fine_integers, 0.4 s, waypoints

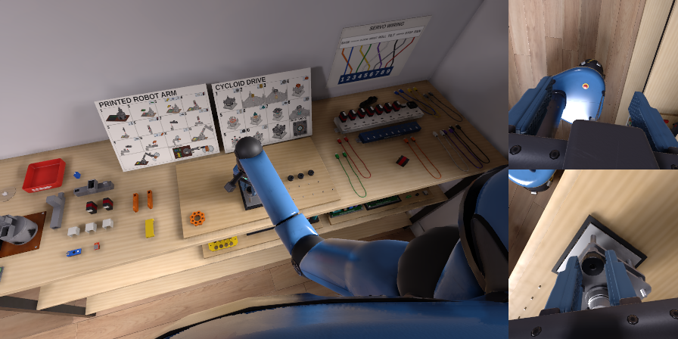R 511 -112 985, 0 -1 -100, 70 72 0, 30. L 102 548 1012, 0 1 -100, 100 -8 0, 94. Base. Head -15 57. Camera 98 -18 1758, 53 -14 -84, -26 -97 0
51141,-11171,98508,11797,29090,-78,2970,10241,54760,101231,-22996,-21329,-81,9400,0,0,0,-2586,9928

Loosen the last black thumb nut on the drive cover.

51121,-11125,98449,23623,20706,-16,0,10239,54744,101256,-22996,-21330,-81,9400,4,11,1,-2581,9928
